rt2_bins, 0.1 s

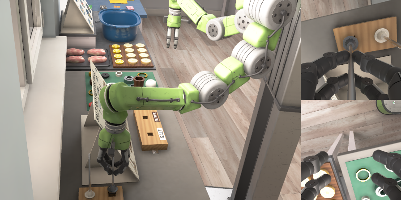R 319 -482 189, 0 0 -100, 0 100 0, 60, tips 18 -38 146, 18 38 147, -18 38 147, -18 -38 147. L 501 409 116, 0 0 -100, 100 -3 0, 1, tips 18 8 147, 18 -9 146, -18 -6 146, -18 5 146. Base. Camera 413 1271 887, -1 -86 -51, -100 -4 8

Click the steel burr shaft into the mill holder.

0 128 128 128 128 128 128 133 128 128 128 128 128 128 128 128 128 128 128 128 126 128 136 128 128 133 255 128 128 128 128 128 128 128 128 128 128 128 128 128 128 128
